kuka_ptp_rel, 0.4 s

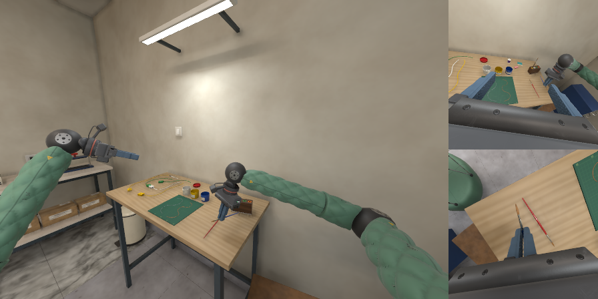R joints 74 53 -63 115 -88 91 -55, 711 -205 80, 6 28 -96, 90 40 17, 4. L joints 63 28 -20 95 -86 81 -15, 857 139 344, 25 -90 -36, -94 -31 13, 110. Torso joints 477. Camera 151 -30 492, 93 -31 -19, -32 -95 0

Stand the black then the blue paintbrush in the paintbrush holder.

R: PTP_REL {A1 -2.73, A2 3.23, A3 6.13, A4 -1.07, A5 5.19, A6 -9.61, A7 4.36}
R: GRIP(0.3)
